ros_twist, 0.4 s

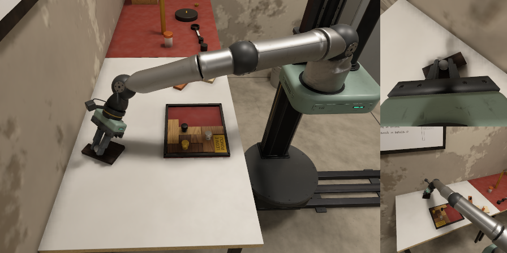R 284 -809 35, 45 -46 -77, -71 -70 0, 23. Camera 866 -541 719, -70 4 -71, 4 100 1

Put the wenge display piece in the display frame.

twist: {linear: {x: -0.010, y: 0.023, z: 0.089}, angular: {x: 0.00, y: 0.00, z: 0.14}}
gripper: {position: 0.012}
